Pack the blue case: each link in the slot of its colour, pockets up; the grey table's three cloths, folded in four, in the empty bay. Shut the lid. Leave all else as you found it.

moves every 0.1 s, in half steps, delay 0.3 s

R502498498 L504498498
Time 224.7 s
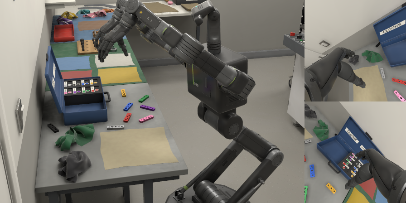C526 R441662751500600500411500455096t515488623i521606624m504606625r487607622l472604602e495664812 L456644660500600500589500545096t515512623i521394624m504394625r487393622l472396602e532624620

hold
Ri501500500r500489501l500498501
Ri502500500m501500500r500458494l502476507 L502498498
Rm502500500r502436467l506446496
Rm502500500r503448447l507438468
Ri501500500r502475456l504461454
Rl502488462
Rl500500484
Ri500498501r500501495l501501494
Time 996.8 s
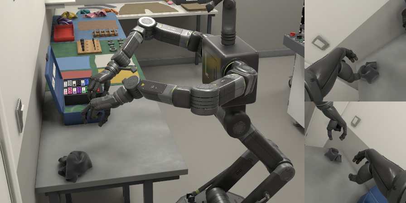C526 R436690651472588462447453430044t515518624i524576626m506576625r490541566l479540559e490642759 L438692601463593493591538518044t515483624i524424625m506423625r490459566l478461560e542648561

L470508495502490496500t500495500m500501500
L450514492502484492500t500498500m500501500
L436518489502480490500t500497500i499502500m500501500
L423524486505476488500t500491499i499505499m500505499r500500498l501500498e431504567
L413530484505472486500t500499500i500501500m500500501r500501500l501500500
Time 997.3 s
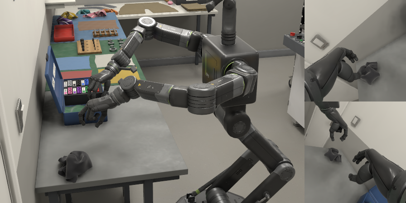C526 R436690652472588462447453430044t515518624i524576626m506576625r490541566l479540559e490642759 L434693600465593492591536522039t515479624i524426625m506425625r490459566l478461560e539648562

L415538484505472486500t500502500i500499500m500500501
L425546485505474488500m500499501r500500501
L443552487502478490500
L459550488502482492500
L472538491500488496500
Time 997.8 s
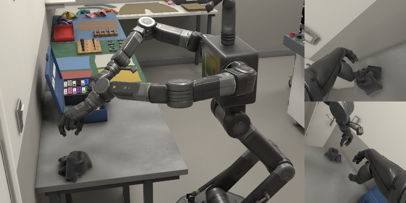C526 R436690652472588462447453430044t515518624i524576626m506576625r490541566l479540559e490642759 L414702596479597491587523543035t515477624i523428625m506426626r490460566l479461559e522651580

L482526493500492498500
L492512498
hold
hold
hold
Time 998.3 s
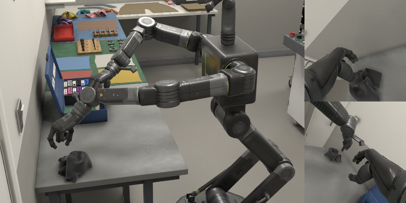C526 R436690652472588462447453430044t515518624i524576626m506576625r490541566l479540559e490642759 L405712593486599491583517554037t515479624i523427625m506427626r490460566l479461560e512660598

hold
hold
hold
L504498498
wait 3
L500512498
L498526494t500496500i500502500m500503499
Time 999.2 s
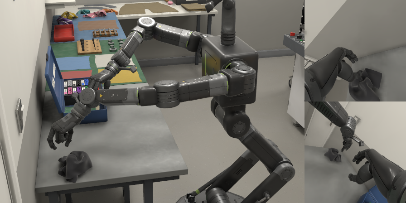C526 R436690652472588462447453430044t515518624i524576626m506576625r490541566l479540559e490642759 L405713593485598490583518554037t515479624i523427625m506427626r490460566l479461560e511661599

L496538492t500499500i500501500m500502499
L498542492t500496500i500502500m500503499
L500544494t500501500i501500500m500500501
L502546496
L504546498
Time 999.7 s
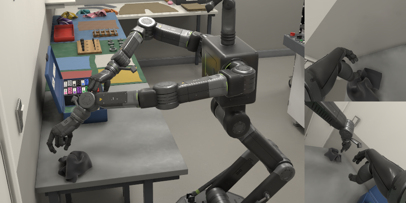C526 R436690652472588462447453430044t515518624i524576626m506576625r490541566l479540559e490642759 L404718592486598490583517554033t515477624i523428625m506429625r490460566l479461560e511664602

L506542500
L506532500e496524540
L506520500i499500500e496516536
L506510500e499510522
L506502500e500504508
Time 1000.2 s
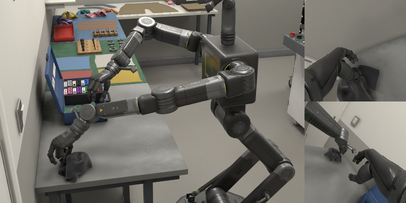C526 R436690652472588462447453430044t515518624i524576626m506576625r490541566l479540559e490642759 L404730591486598490583517554034t515478624i524429625m506429626r490460566l479461560e510672609

Le500502502
Lt500501501
hold
hold
hold
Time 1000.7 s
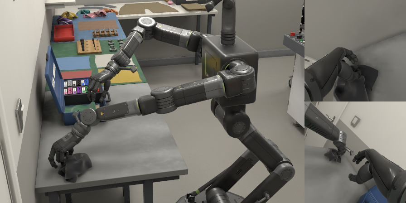C526 R436690652472588462447453430044t515518624i524576626m506576625r490541566l479540559e490642759 L404733591485598490583518554034t515477624i523428625m506429626r490460566l479461560e509674614

hold
L506498500
hold
Lt499501500
L506496500
hold
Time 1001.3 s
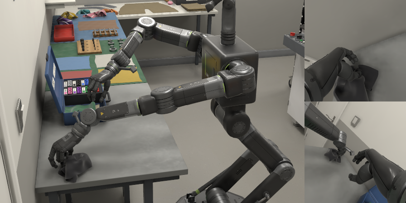C526 R436690652472588462447453430044t515518624i524576626m506576625r490541566l479540559e490642759 L404733591486598490583517554034t515477625i523428625m506429626r490460566l479461560e509674613

hold
hold
L506498502502500498500t500498499i500501500m500503499e494508546
L508500500t500494499i500504500m500506499e492508554
L508500502t500494500i500504500e497506532
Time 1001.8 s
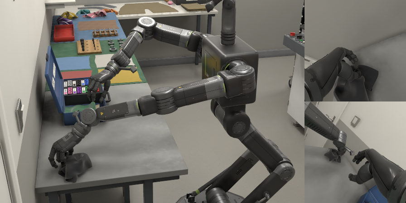C526 R436690652472588462447453430044t515518624i524576626m506576625r490541566l479540559e490642759 L404733591486598490583517554034t515478625i523428625m506429626r490460566l479461560e510673611

Lt500496500i500504500m500505500e500502504
Lt500497500i500504500m500504500
Lt500496500i500504500m500504500
Li500505500m500505500
Lt500497500i500505500m500504500
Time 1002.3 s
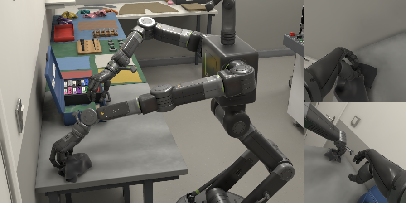C526 R436690652472588462447453430044t515518624i524576626m506576625r490541566l479540559e490642759 L404733591487599491583516554023t515472624i523433625m506435625r490460566l479461560e509674618

Lt500496500i500505500m500504500
Lt500496500i500505500m500505500
Lt500496500i500505500
Lt500496500i500505500m500505500
Lt500496500i500505500m500505500
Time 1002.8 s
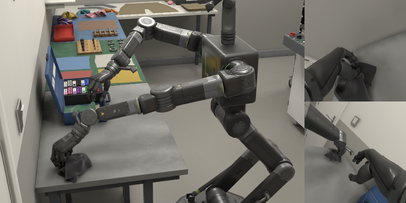C526 R436690652472588462447453430044t515518624i524576626m506576625r490541566l479540559e490642759 L404733591486599491583516554012t515467624i523440625m506442625r490460566l479461560e509674618

Lt500495500i500505500m500505500
Lt500495500i500506500m500505500
Lt500494500i500506499m500506500
Lt500493499i500506498
Lt500494498i499504499m499504498
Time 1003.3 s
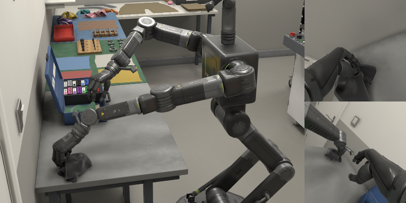C526 R436690652472588462447453430044t515518624i524576626m506576625r490541566l479540559e490642759 L404733591486599491583516554000t515463625i524447626m506448626r490460566l479461560e509674618

Lt500490497i499504499m499505497r500500498l500500498
L506496500t500487496i498506498m499507496r500500497
L504488502t502480493i497510496m499510494l500500497e502490458
L508484504t502475490i496512495m499512493r500500497e508480418
L516478499r500500497l500500498e512476412
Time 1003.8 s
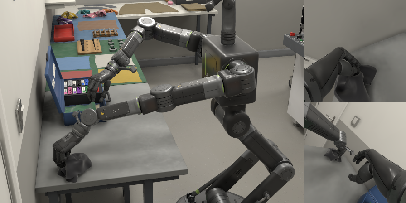C526 R436690652472588462447453430044t515518624i524576626m506576625r490541566l479540559e490642759 L404733591486599491583516554000t515463625i525449626m506450627r490460565l479460559e509674618

L518472501500500502500l501500498
L516464505t501475490m496513493r500500497l501499498
L514466507498502502500l500499498
L512464507r500499497l500500498
L512466505498502502500l500500498
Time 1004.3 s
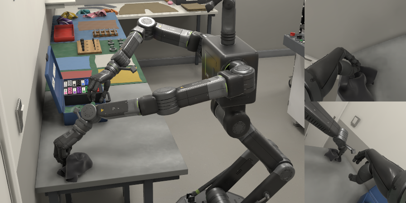C526 R436690652472588462447453430044t515518624i524576626m506576625r490541566l479540559e490642759 L406729591486599491582517554000t516462625i525450626m509449627r490460561l479460555e511670603

L512466505500504502500l500499498
L512466505500504502500r499499499
L512470505500502502500r499499499l500499499
L510474504
L506484502500502500500r500499499
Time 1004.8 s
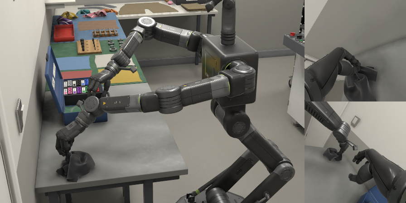C526 R436690652472588462447453430044t515518624i524576626m506576625r490541566l479540559e490642759 L408720593484598490583519552000t516462625i525450626m508449627r490459557l479459552e514664594

L504492502
Lr500499499
hold
hold
hold
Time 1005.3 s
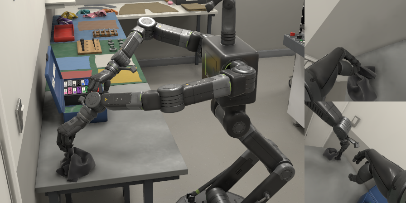C526 R436690652472588462447453430044t515518624i524576626m506576625r490541566l479540559e490642759 L410717593483598490584520551000t516462625i525450626m508449627r490458556l478458551e515661591

hold
L500498500
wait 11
R504498502498500498500 L504488502500500502500
R506498504494502496500 L508480504498502502500
R510498506488502491500 L514468505498502502500e509478484
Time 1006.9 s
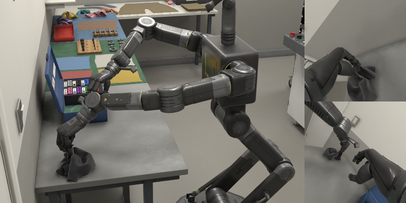C526 R436690652472588462447453430044t515518624i524576626m506576625r490541566l479540559e490642759 L409717593483598490584520551000t516462625i525450626m508449627r490457556l478458551e515661591

R512498509484502489500 L516458505498504502500e511472480
R512498511483504487500 L518450505500506504500e513470475
R514500511483504487500 L518448507500506504500
R514500511483504487500 L520448507498506504500
R514500511483504487500 L520448507498506502500
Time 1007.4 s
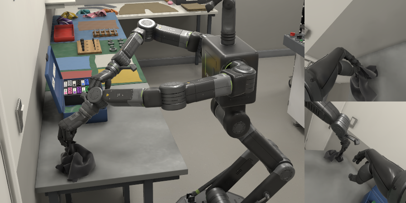C526 R437690653477586455443451435044t515518624i524576626m506576625r490541566l479540559e490645762 L411710594481597489585522548000t516462625i525450626m508449627r490457556l478458551e517657588

R512500511483504487500 L520446509498506502500
R514498511481504487500 L520446507498506504500
R514498511481504485500 L520446509498506504500
R514500511481504485500 L522448509500506504500e517472483
R512500511483504487500 L521448513500508502500
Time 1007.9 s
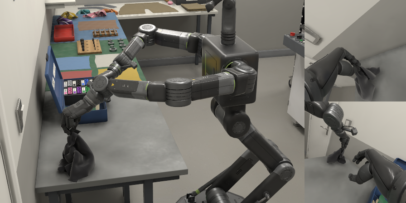C526 R440690655485581443434449444044t515518624i524576626m506576625r490541566l479540559e491653768 L415697596477597488586525544000t516462625i525450626m508449627r490457556l478458551e521651582

R514502511483504487500 L523450513500508502500
R512500511483504487500 L523450515498508502500
R512500509481502487500 L523450513498508504500
R512500509481502487500 L523450515500508504500
R512500509483504487500 L523450515500508504500
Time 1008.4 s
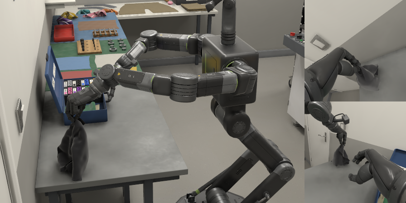C526 R443691657492573432426450455044t515518624i524576626m506576625r490541566l479540559e494663774 L420684599474596489588528538000t516462625i525450626m508450627r490457556l478458551e525644577

R512500509483504487500 L525450515500508504500e514476491
R512500509483504485500 L525450515500508502500e516476491
R514500509481504485500 L525450515500508502500e516478491
R514500509481504487500 L523450515498510504500e516480491
R512502509483504487500 L523450515498510504500
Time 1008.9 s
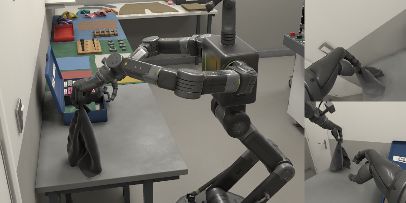C526 R446691659498561421419453465044t515518624i524576626m506576625r490541566l479540559e497672777 L426672603470595490589532531000t516462625i525450626m508450627r490457556l478458551e530639573

R512502509483504487500 L525450515500508502500
R512500509481504487500 L525450515500508502500
R512502509481504487500 L525452515500508504500
R512500509483504487500 L523452515498508504500
R512500507483504485500 L525450515500508504500
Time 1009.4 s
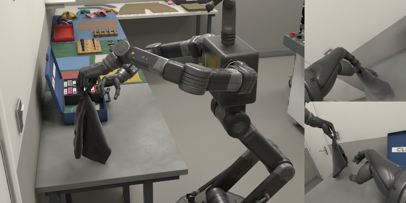C526 R449691661502548412412459475044t515518624i524576626m506576625r490541566l479540559e501682780 L431660607467594492591534524000t516462625i525450626m508450627r490457556l478458551e534634571

R512502505481504485500 L527452517500510502500
R512502505481504487500 L527454517500510502500e516478497
R512502503483504487500 L529454519500510502500
R512502501483504487500 L529454517500510502500
R510502500483504487500 L529454517500510502500
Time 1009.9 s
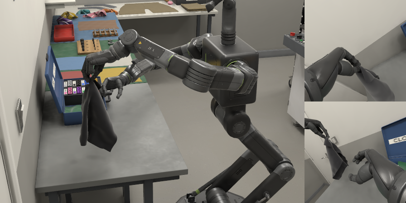C526 R451691663504533406407467484044t515518624i524576626m506576625r490541566l479540559e507693781 L437648611463593494591537517000t516462625i525450626m508450627r490457556l478458551e538630570

R510504500481504487500 L529456517500508502500
R510502500481504487500 L529456519500508504500
R512504501483504487500 L531454521500510504500
R512502501483504487500 L531454519500510502500
R510504500481504485500 L531454519500510502500
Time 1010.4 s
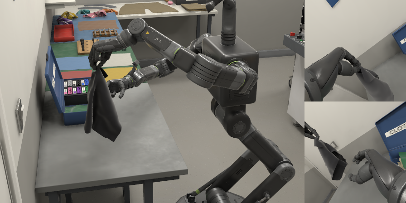C526 R453691663504517402403477492044t515518624i524576626m506576625r490541566l479540559e513704779 L444637616461592496591539509000t516462625i525450626m508450627r490457556l478458551e541626569

R510502498481502485500 L529456519500510502500
R512502499483502487500 L529456519500510502500e514482501
R512502501483504487500 L527458517500510502500e514482501
R512502501483504487500 L527460517500508502500e512484501
R510502500484504489500 L523466515500508502500
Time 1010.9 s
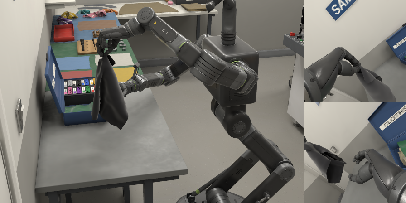C526 R456692663502501400401488497044t515518624i524576626m506576625r490541566l479540559e520714775 L450626621459591500591541501000t516462625i525450626m508450627r490457556l478458551e544622569

R508502500486504491500 L519472513500506502500
R506502500490502494500 L514478509500504502500
R504500500494502496500 L512482507
R504498498496500498500 L506490504500502500500
hold
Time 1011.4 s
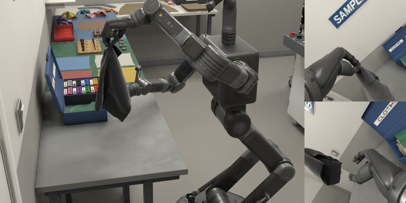C526 R458692663499488401400498502044t515518624i524576626m506576625r490541566l479540559e528722769 L456618625457590502590543495000t516462625i525450626m508450627r490457556l478458551e547619569

R500498500500500500500
R500498502
hold
hold
hold
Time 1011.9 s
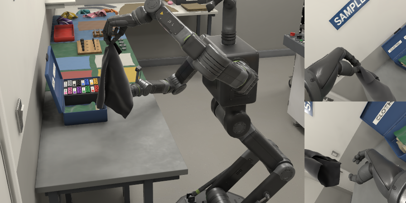C526 R458692663498486401400500502044t515518624i524576626m506576625r490541566l479540559e529724768 L456617625457590503590543494000t516462625i525450626m508450627r490457556l478458551e547618569

hold
R502498500
hold
hold
hold
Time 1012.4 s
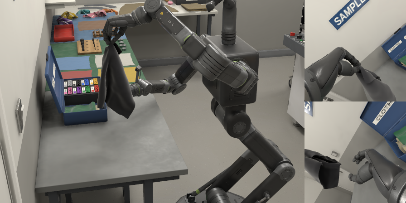C526 R458692663498486401400500502044t515518624i524576626m506576625r490541566l479540559e529724768 L456617625457590503590543494000t516462625i525450626m508450627r490457556l478458551e547618569

hold
hold
hold
hold
hold
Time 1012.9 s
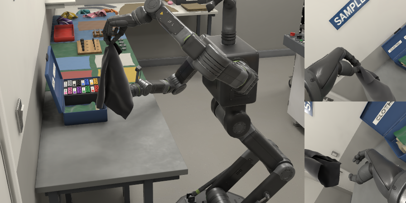C526 R458692663498486401400500502044t515518624i524576626m506576625r490541566l479540559e529724768 L456617625457590503590543494000t516462625i525450626m508450627r490457556l478458551e547618569

hold
hold
hold
hold
hold
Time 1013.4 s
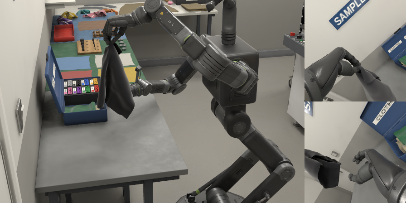C526 R458692663498486401400500502044t515518624i524576626m506576625r490541566l479540559e529724768 L456617625457590503590543494000t516462625i525450626m508450627r490457556l478458551e547618569

hold
hold
hold
hold
hold
R500500496498498500500 L504496502500502502500
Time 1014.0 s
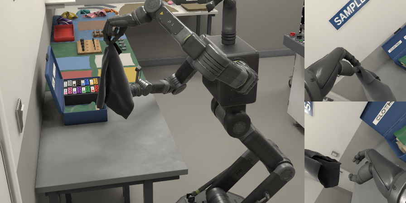C526 R458692663498486401400500502044t515518624i524576626m506576625r490541566l479540559e529724768 L456617625457590503590543494000t516462625i525450626m508450627r490457556l478458551e547618569

R498502490496496500500 L504494504500506502500
R497504480492492498500 L502492506500510502500
R495508474488490497500 L500490506502514502500
R493510470488488497500 L500488508502516502500
R493510470488488497500 L500488508500516502500
R493508470488488497500 L502488510500516502500
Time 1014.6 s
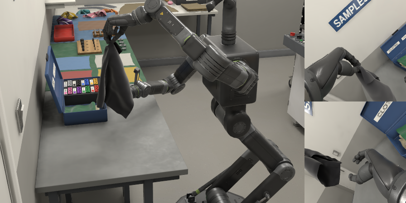C526 R457693660502482402400501498044t515518624i524576626m506576625r490541566l479540559e527723767 L456616626456590505589544490000t516462625i525450626m508450627r490457556l478458551e547619569

R495508470486488497500 L502488510500516502500
R495508470486488497500 L502488510502516502500
R495508470488488497500 L502488510502516502500
R493506470488488497500 L500488508500516502500
R493506472488486497500 L502488508500518502500
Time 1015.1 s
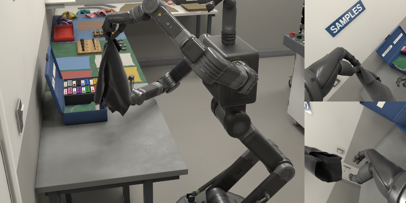C526 R456696652512471405401502487044t515518624i524576626m506576625r490541566l479540559e520720764 L456613628456589512586546478000t516462625i525450626m508450627r490457556l478458551e546621568

R495504472488486497500 L502490510500518502500
R493500474488488497500 L502490510502516502500
R493498472488488497500 L500490510502516502500
R495496474488488497500 L502490510502516502500e494502504
R495494474488488497500 L502490510500516502500
